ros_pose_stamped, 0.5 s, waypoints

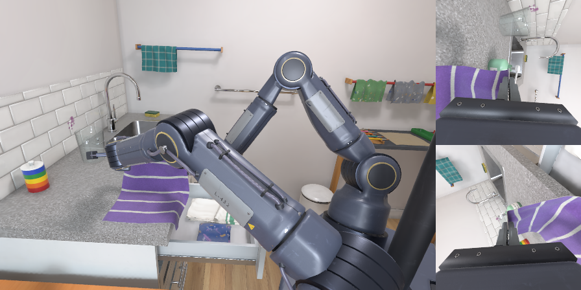R 636 -97 1058, 93 -23 -30, -21 34 -92, 2. L 810 10 1066, 72 -58 -39, 21 -35 91, 2. Base. Camera 90 508 1451, 50 -77 -39, -83 -55 3
right_pose: {position: {x: 0.6362, y: -0.0970, z: 1.0579}, orientation: {x: -0.401, y: 0.698, z: -0.408, w: 0.430}}
right_gripper: {position: 0.0020}
left_pose: {position: {x: 0.8100, y: 0.0103, z: 1.0659}, orientation: {x: 0.775, y: 0.306, z: 0.272, w: 0.481}}
left_gripper: {position: 0.0020}
base: {forward: 0.0000, left: 0.0000, turn_left: 0.000}

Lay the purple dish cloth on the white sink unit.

right_pose: {position: {x: 0.6403, y: -0.1045, z: 1.0489}, orientation: {x: -0.401, y: 0.705, z: -0.399, w: 0.428}}
right_gripper: {position: 0.0035}
left_pose: {position: {x: 0.8139, y: 0.0035, z: 1.0567}, orientation: {x: 0.779, y: 0.307, z: 0.271, w: 0.474}}
left_gripper: {position: 0.0035}
